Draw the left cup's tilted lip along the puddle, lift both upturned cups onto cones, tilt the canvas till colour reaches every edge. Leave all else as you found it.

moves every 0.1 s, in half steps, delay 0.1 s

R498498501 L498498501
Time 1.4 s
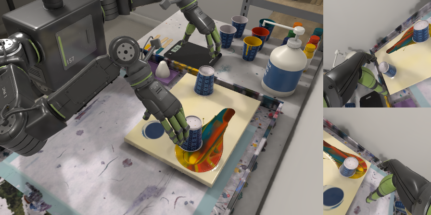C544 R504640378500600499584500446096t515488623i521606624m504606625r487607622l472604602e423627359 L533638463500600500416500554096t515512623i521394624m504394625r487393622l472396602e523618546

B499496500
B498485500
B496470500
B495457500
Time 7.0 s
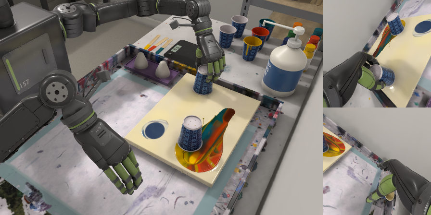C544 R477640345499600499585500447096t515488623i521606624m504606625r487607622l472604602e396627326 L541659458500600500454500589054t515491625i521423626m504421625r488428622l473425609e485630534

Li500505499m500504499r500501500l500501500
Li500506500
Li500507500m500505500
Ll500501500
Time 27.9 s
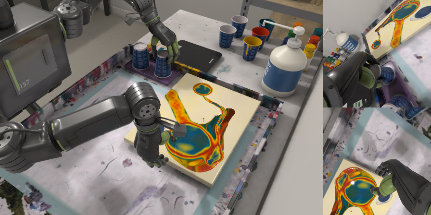C544 R507662376549571551458570443045t515517624i521577625m504576625r488578622l473580609e422626347 L503664488500600499416500554047t516485624i521424626m504422626r488429621l472410609e441620565

hold
hold
hold
R497496499
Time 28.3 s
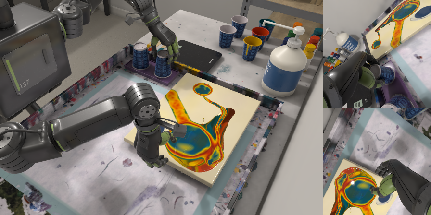C544 R507662376549571551458570443045t515517624i521577625m504576625r488578622l473580609e422626347 L503664488500600499416500554047t516485624i521424626m504422626r488429621l472410609e441620565

R496494497
hold
hold
R498498501
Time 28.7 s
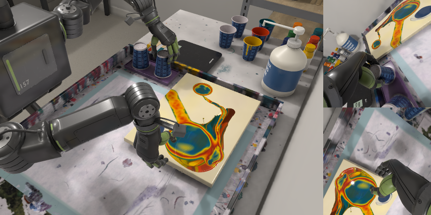C544 R507662375549571551458570443045t515517624i521577625m504576625r488578622l473580609e422626347 L503664488500600499416500554047t516485624i521424626m504422626r488429621l472410609e441620565

hold
L497500499t500496500i499503500m500501500
L497502499t499500500i500501500m500501500
R500508500 Lt500502500i500498500m500498500r500498500l500498499
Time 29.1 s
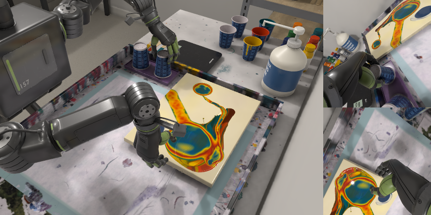C544 R507662376549571551458570443045t515517624i521577625m504576625r488578622l473580609e422626347 L503664488500600499416500554047t516485624i521424626m504422626r488429621l472410609e442620565

R502524499 L498500501t500504500i500496500m500496500r500495500l500496498
R504540500 L498488501t500510500i500487500m500489500r500483500l500492497
R504548500 L497472499t499511499i500486499m500489499r500485500l500493497
R504546500 L496452497t499507499i500491499m500493499r500488500l499495498e510510497
